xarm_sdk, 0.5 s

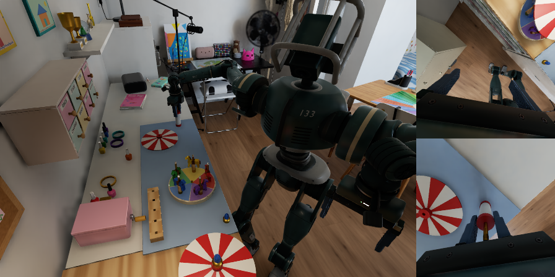R 97 -671 92, -1 0 -100, -92 -39 1, 34. L 344 303 268, 0 0 -100, 0 -100 0, 110. Base. Camera 795 296 744, -57 -58 -58, -71 70 -1
right.set_servo_cartesian([97.2, -671.0, 92.5, 179.3, 0.3, -66.9])
right.set_gripper_position(261)
left.set_servo_cartesian([344.1, 303.2, 267.9, 180.0, 0.0, 0.0])
left.set_gripper_position(850)
base.move(0.0, 0.0, 0.0)

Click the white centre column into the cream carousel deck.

right.set_servo_cartesian([100.2, -666.2, 104.5, 179.3, 0.3, -66.9])
right.set_gripper_position(0)
